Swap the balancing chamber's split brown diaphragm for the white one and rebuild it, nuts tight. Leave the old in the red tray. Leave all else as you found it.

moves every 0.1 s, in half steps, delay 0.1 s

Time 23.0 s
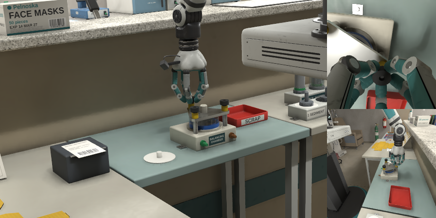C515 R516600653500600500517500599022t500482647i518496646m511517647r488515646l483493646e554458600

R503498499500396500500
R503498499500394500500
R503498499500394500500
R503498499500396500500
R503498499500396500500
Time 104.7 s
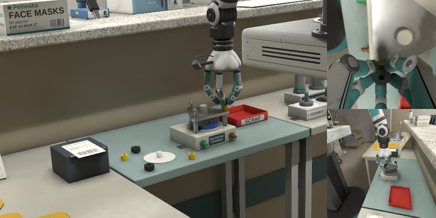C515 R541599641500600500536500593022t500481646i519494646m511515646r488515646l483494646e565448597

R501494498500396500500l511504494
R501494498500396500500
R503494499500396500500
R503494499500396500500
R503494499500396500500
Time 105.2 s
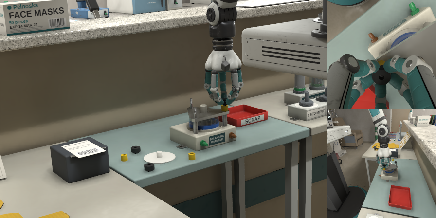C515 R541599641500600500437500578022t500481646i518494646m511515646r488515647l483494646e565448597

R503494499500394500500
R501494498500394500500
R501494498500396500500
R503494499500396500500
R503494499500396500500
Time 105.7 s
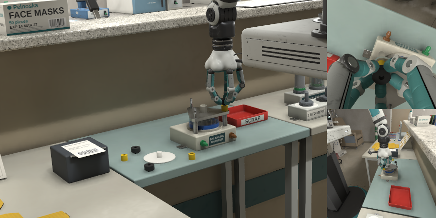C515 R540599641500600500400500493022t500481646i518494646m511515646r488515647l482494646e565447597

R503494499500396500500r510491494
R503494499500396500500
R503498499500396500500
R502498501500396500500
R502498501500396500500
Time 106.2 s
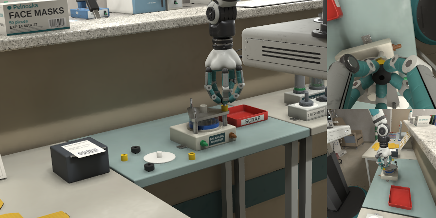C515 R540598641500600500448500414022t500481646i518493646m511515646r489515647l483495646e565447597

R503498499500396500500
R503498499500402500500
R503498499500438500500
hold
Rt500505497i491504495m494492495r507492494l509503495
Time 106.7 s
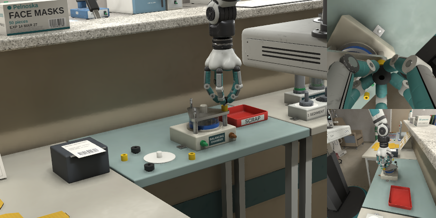C515 R540598641500600500529500404022t500481646i518493646m511515646r489515647l483495646e565447597

R503498499500500500500t500504498i493503496m495493496r506493495l508502496
R503496499
R503482499500502500500i493504496r506494496
R507472498500510500500m495494496
R529476494500530500500
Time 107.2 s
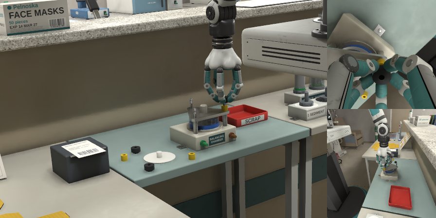C515 R540597641501600500530500405022t500480646i519493646m511515646r489515646l483494646e566446596

R552488493499554502500
R565504493499572502500
R568520492500584500500t500506497i491504495m494492495r507493495
R559536491501588498500i490505495m493491494r507492495l510503495
R547544492500588500500t500507497i489505494m492490494r508491494l511503494
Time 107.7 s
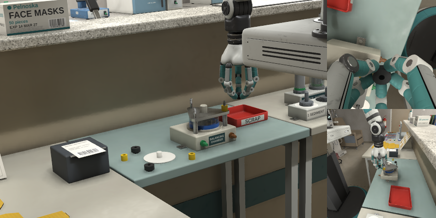C515 R553596639500600500479500402023t500480646i519493646m511515646r489515646l483494646e572443596

R536552492500586500500
R529558494500586500500
R522564496500588500500
R516568497500588500500
R509570499500582500500
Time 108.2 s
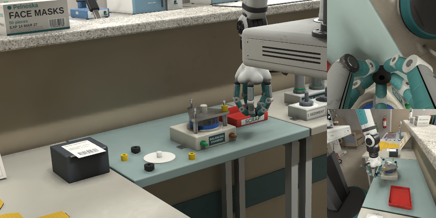C515 R562611638500600500415499448022t500481646i519493646m511515646r489515646l483494646e574452606

R506568500500570500500
R504552499500544500500
R503534499
R501514498
hold
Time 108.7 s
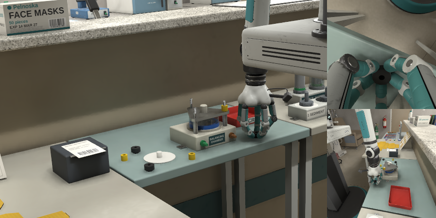C515 R563626638500600499400500496022t500481646i519493646m511515646r489515646l483494646e572465614

R501498498
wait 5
R501498498
hold
hold
hold
Rt500504498i495503497m496495497r504495497l506501497
Rt500501500i499500500m500499500r500499500l501500500
Rt500499500i501500500m500501500r500501500l499500500
Rt500499500m500501500r500501500
Rt500499499i501500499m500501499r500501499l499500499
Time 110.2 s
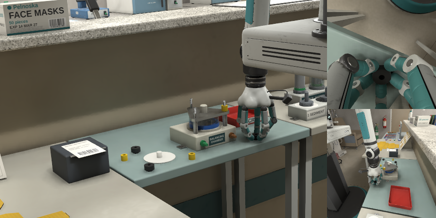C515 R563627638500600499400500495025t500479646i520493646m512516647r487516647l481494647e572466614

Rt500499499m501501499r499501499
Rt500496500i504499500m503503500r498503500l496498500
Rr498503500
R500496500m502503500r498503500l496498500
R500492500m501502500r499502500l497499500
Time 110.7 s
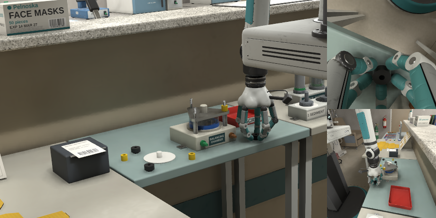C515 R563627638500600499400500495031t500476646i523492646m514519646r486519646l479493646e572466614

R503482499
R503468499500504500500t500499500
R500446500500520500500
R496424499500538500500r500501500
R490410499500556500500
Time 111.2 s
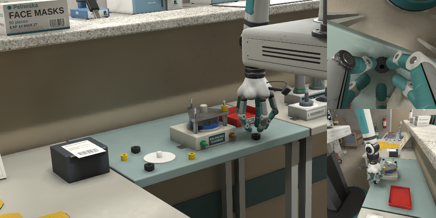C515 R563620638500600500400500501035t500475646i524492646m515520646r485520646l476492646e573460611

R483404501500570500500
R467410504500576500500
R452420506500578500500
R434440509498578499500
R424462509498572499500
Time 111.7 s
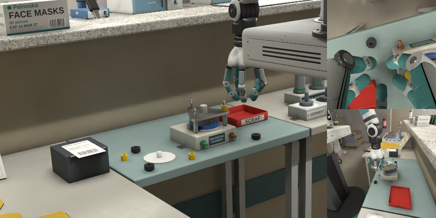C515 R554595639500600501424500565035t500474646i524492646m515520646r485521646l476492646e574443597

R431492507500558500500
R450516505499542502500
R474538502499524502500
R493548502499512502500
R502544501
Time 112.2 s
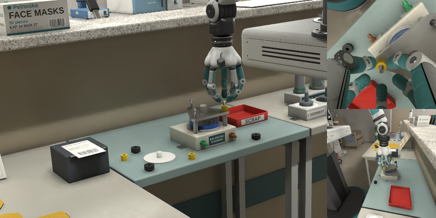C515 R540598640500600500456500590036t500474646i524492646m515520646r485521646l476492646e566446596

R504530501
R503514499502500501500
hold
hold
hold
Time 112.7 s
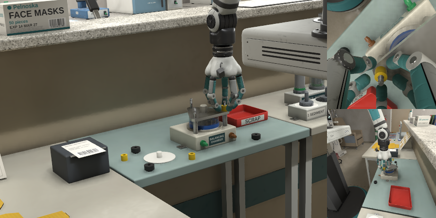C515 R540604641500600500457500590036t500474646i524492646m515520646r485521646l476492646e564451600

R503500499500498500500t500502500i498501500m498498500r502498500l503501500
Rt500504500i496501500m497496500r502496500l504502500
Rr502496500
Rt500504500i496501500m497496500r502496500l504502500
R503498499500502500500t500504500i496502500m497496500r503496500l504501500
Ri496502500m497496500l504501500
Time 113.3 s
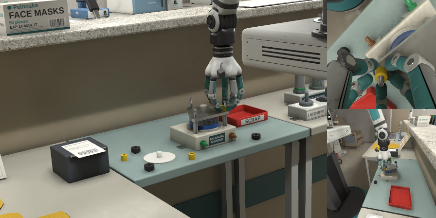C515 R540604641500600500456500590028t500478646i521493646m513517647r487518646l479493646e564451600

Rt500504501i496502500m497496500r503496500l505501500
Rt500504501i496501500m497496500r503496500l505502500
Rt500504500i496501500m497496500r503496500l505502500
Rt500505500i495501500m499499500r501500500l503501500
Rt500501499i499500500m499498499r501499499l502501499
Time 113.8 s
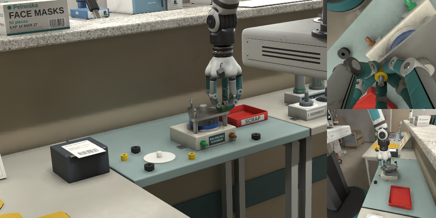C515 R540604641500600500457500590016t500484647i516495647m509512647r490513647l485495647e564451600

R502496501t500504497i495502497m496494496r504494496l506502496
R502482501t500507495i491503494m493490493r507489493l511503493
R503466499t500510495i488504492m491488491r508488492l513504492
R503456499t500509496i489504493m491489492
R506454502m492489493r507489493
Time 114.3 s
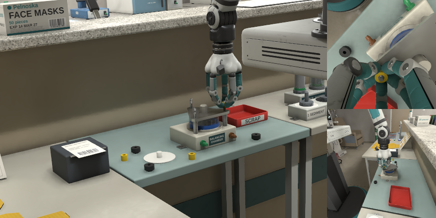C515 R540602641500600500457500590014t500485646i514495646m508511647r491512646l486496646e565448598

R524466512
R547484523
R571506535
R584522541
R580548538
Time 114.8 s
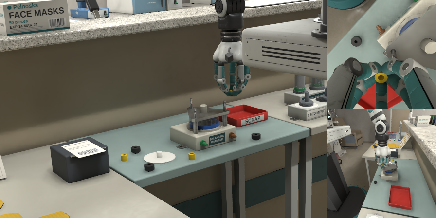C515 R549594645500600500457500590013t500485647i514495646m508511647r491512646l486496646e571445597

R567568534
R547586523500502500500
R531594514
R519590506
R510576503503500499500i490505494
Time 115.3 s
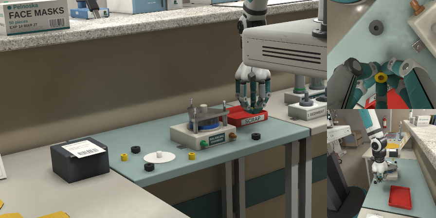C515 R564614653499600499458501591013t500485647i514495646m508511647r491512646l486496646e577459612

R504554499
R501534498
R501514498
hold
R501498498
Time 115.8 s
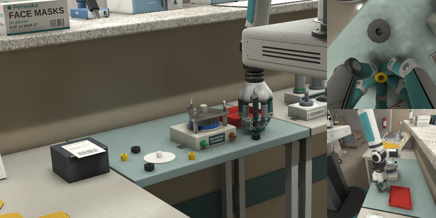C515 R566627654500600500458500591013t500485647i514495646m508511647r491512646l486496646e576470617

hold
Rt500507497i493504496m494492495r505492495l510503495
Rt500502499i497501499m498497499r502497499l503501499
R501498498500498500500t500499500i501500500m500501500r500501500l499500500
hold
R501500498500502500500t500499499i501500499m501501499r500501499
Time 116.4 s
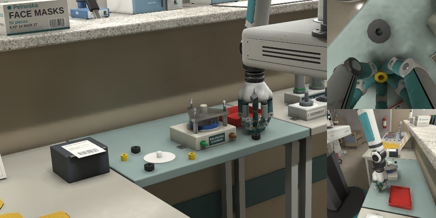C515 R565627654500600500457500590015t500484647i515495646m508512647r491513647l485495647e576470617

Rr499500499l499500499
R502498501t500497500i503499500m502502500r498502500l497499500
Rt500493500i507498500m505507500r495506500l493497500
Rt500491500i509497500m506508500r495507500l491497500
R501496498i507498501l493498500
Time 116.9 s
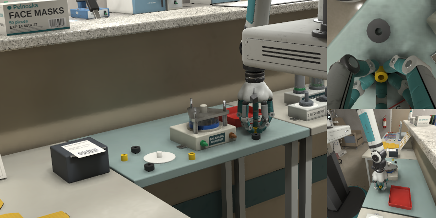C515 R565627654500600500458500591025t500479646i519494646m512516647r488517646l480494646e576470617

R501492498t500497500i504499501l496499500
R501480498
R501466498
R499440497500498500500
R493416496500496500500
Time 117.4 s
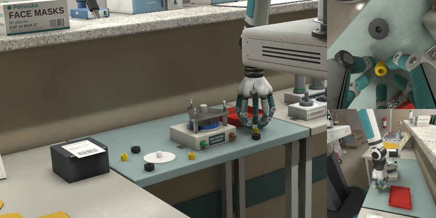C515 R565622654500600500458500591036t500474646i524492647m515521647r485521646l475492646e576466616

R483402495500494500500
R470402488500494500500
R451410482500494500500
R436422478500494500500
R420440473498492499500
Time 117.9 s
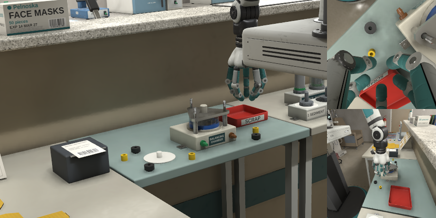C515 R557598651500600501453499588036t500474646i524492647m515521647r485521646l475492646e575449603

R412458468497492501500
R404474465499494502500
R404488465499494502500
R415508471500494500500
R432528476500496500500
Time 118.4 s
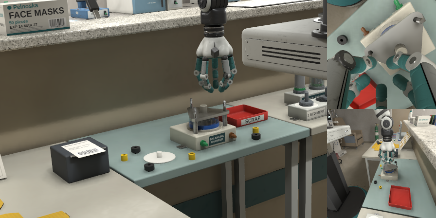C515 R532590642500600500448500585036t500474646i524492647m515521647r485521646l475492646e565444593

R461548485499498502500
R485556495
R501550498
R503534499
R504516499
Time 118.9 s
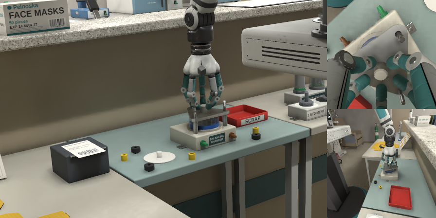C515 R525602640500600500446500584036t500474646i524492647m515521647r485521646l475492646e557452596

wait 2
R503498499
Rt500501500i498500500m499499500r501499500l501500500
R503498499500498500500t500505500i495501500m497496500r503497500l504501500
hold
Rt500505500i495502500m497496500r503496500l505501500
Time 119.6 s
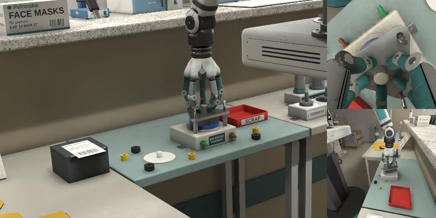C515 R525604640500600500446500584034t500475646i523492647m515520647r485520646l476492646e556454597

Rt500505500i495502500m497496500r502496500l505501500
Rt500505500i495502500m497496500r502496500l505501500
Rt500505500i495502500m497496500r503496500l505502500
Rt500505500i495502500m497495500r503496500l505502500
Rt500501499i498501499m499498499r501499499l501501499
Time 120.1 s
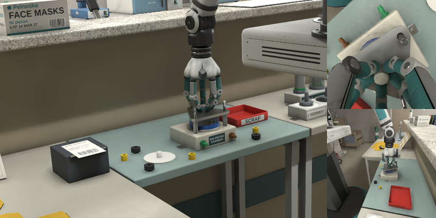C515 R525604640500600500446500584021t500483647i517494647m511515647r489516647l482494647e556454597

Rt500504497i492502495m496494496r504494496l507502496
R502498501t500509495i487504492m492489492r507490493l512504493
R502484501t500511494i484505490m491487491r509487491l515505491
R503470499i485505491
R503458499
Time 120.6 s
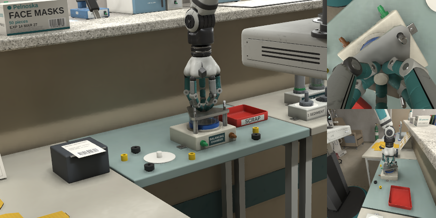C515 R525602640500600500446500584017t500484646i514495646m510513646r490514646l484495646e556453597

R503452499
R502448501
R500444500500502500500
R496432499500506500500
R487426500500510500500
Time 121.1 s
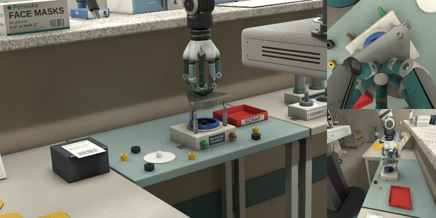C515 R524589640500600500447500585017t500484646i514495646m510513646r490514646l484495646e560445591

R462442501500516500500
R435468500500522500500
R412488500498530499500
R399500500500536500500
R399518500500538500500
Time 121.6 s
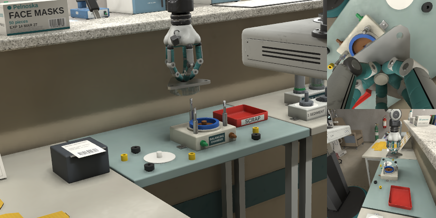C515 R508579640500600500465500594017t500484646i514495646m510513646r490514646l484495646e557443586

R408538498499540502500
R427564500501540503500
R446584500501540503500m491488491l515503491
R465596499499538502500
R479598500499536502500
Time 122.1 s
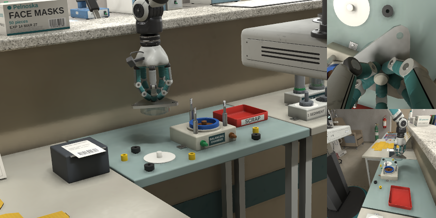C515 R487596640501600500501500600017t500484646i515495646m510513646r490514646l484494646e543459590

R492592499502530501500
R498578499502522501500
R500554500501512503500
R502534501
R504514499
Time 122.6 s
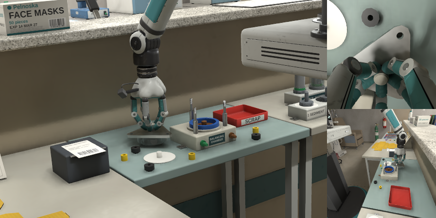C515 R485617640500600500521500598017t500484646i515495646m510513646r490514646l484494646e535476595

hold
R504498499500500500500
hold
Rt500507496i489504494m493491494r506491494l511503494
Rt500503499i496501498m498497498r502497498l504501498
R503498499500498500500t500499500i501500500m500501500r500501500l499500500
hold
R503500499500502500500t500499500m500501500r500501500
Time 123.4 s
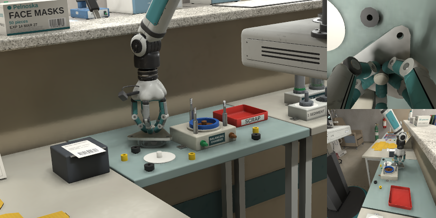C515 R485618640500600500521500598019t500484647i515495647m510514646r489515646l483494646e535477596

Ri501500500m501500500r499500500l499500500
Rt500497500i503499500m502502500r498502500l497499500
Rt500492500i508497500m504506500r495506500l493497500
Rt500492500i508497500m505506500r495506500l493498500
R502494501i506498500m503505500r497504500l495499500
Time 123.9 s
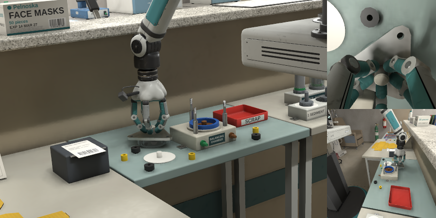C515 R485618640500600500522500598026t500480647i519494647m512517646r487517646l480493646e535478596

R502490501m502502500r499501500
R503478499
R504462499500498500500
R513436500500484500500
R525416500500470500500
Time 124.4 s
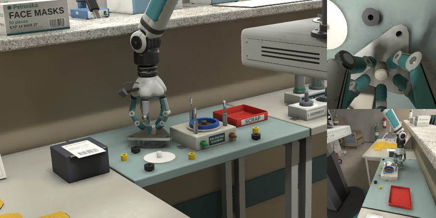C515 R485614640500600500521500598036t500474647i524492647m515521646r484521646l475492646e536474595

R551414499500458500500
R576426499500450500500
R596446501500446500500
R607464500500444500500
R609482499498446499500
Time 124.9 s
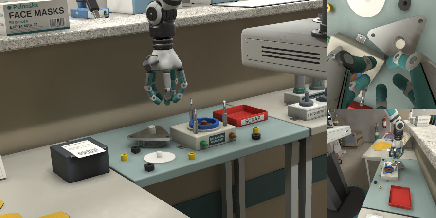C515 R500595640500600501482499598036t500474647i525492647m515521646r484521646l475492646e547455591

R605490500499452497500
R584496499501464498500
R559498500500478500500
R530498499500490500500
R511498499
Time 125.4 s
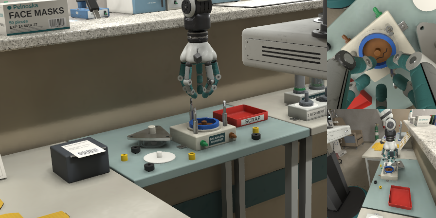C515 R523592640499600500447500585036t500474647i525492647m515521646r484521646l475492646e559447592

hold
hold
Rt500497501i505499502m502503501r498503501l496498502
Rt500481505i523493506m511515505r490515505l481493505
Rt500460506i559481500m524533506r476533506l442481501
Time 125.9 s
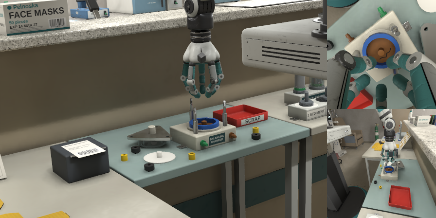C515 R525592640500600500446500584037t500474647i525492647m516521647r484521646l475492647e560446592

Rt500447501i577475485m531544501r471541502l423475486
Rt500453495i565479478m528539495r472539495l433479479
Rt500472494
hold
Ri507498494l493498494
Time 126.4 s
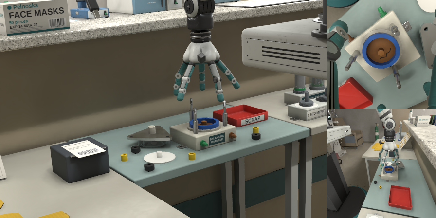C515 R525592640500600500446500584148t500416649i603467638m548566650r453565650l398467638e560446592

hold
R504504499t500507500i502499498m498497500r502497500l498499498
R504514499t500510499m496494500r504494500
R502522501t500511499m494492500r506492500
R502530501t500509499m494492500r506491500
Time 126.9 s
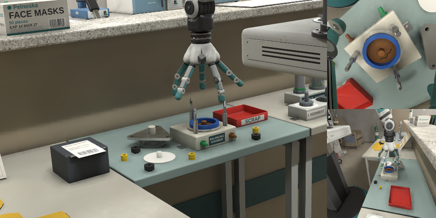C515 R525594640500600500446500584155t500416647i613463629m550569647r450569647l387464629e559447593

R503532499t500507500m494492500r506491500
R503534499t500506500m494491500r507491500
R502534501t500505500m494491500r507491500
R503534499t500506500m494491500r507491500
R503534499t500506500m493491500r506492500
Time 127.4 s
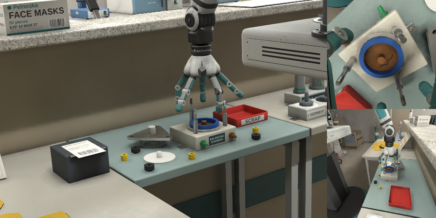C515 R525603640500600500446500584125t500428647i613463629m541557647r459556647l387463629e556453597

R503534499t500507500m497497500r503496500
R503530499t500508500m497497500r502497500
R502524501t500502500m500499500r500499500
R503520499i498501501m497496500r503496500l501500501
R503516499i500501500m500499500r501499500l500500499
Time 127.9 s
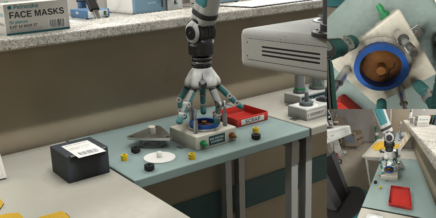C515 R525612640500600500446500584107t500438647i613463629m536549647r465549647l387463629e554459600

R503512499t500503500i501500500m499499500
R502504501t500502500m499499500r500499500
Rt500506500i498500502m497496500r503496500l499500499
Rt500501500i499500501m500500499r500501500l497499497
Rt500501500m500500499r500501500
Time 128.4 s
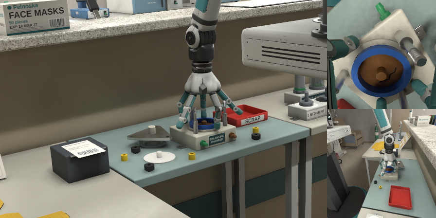C515 R525614640500600500446500584102t500439647i612464630m534547647r466546647l391465633e553461602

R503498499500498500500t500502500m499498500r501498500
Rt500505500m497496500r503496500
hold
Rt500505500m497496500r503496500
Rt500505500m497496500r503496500
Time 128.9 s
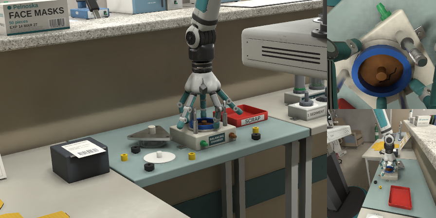C515 R525614640500600500446500584093t500444647i612464630m532543646r469543647l391465632e553461601

Rt500505500m497496500r503496500
Rt500505500m497496500r503496500
Rt500503500m499498500r502498500
Rt500509499i498500502m495494499r505493499l499499499
Rt500515497i495502504m492490498r508489497l502501502
R502490501t500516496i493502506m491488497r509488496l505502504
R502472501t500517495i494502505m490487496r510486496l506502505
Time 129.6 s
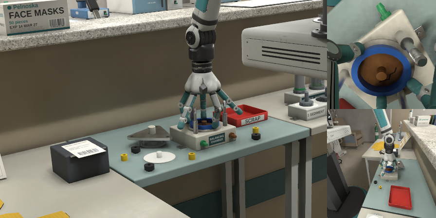C515 R525614640500600500446500584084t500449647i609465633m529540647r471540647l392465633e553461601

R502452501t500517496i494502505l506502505
R503442499i494502505l506502504
R503436499i494502504r510487497l504501503
R503436499
R496436499498498499500i497501502l503501502
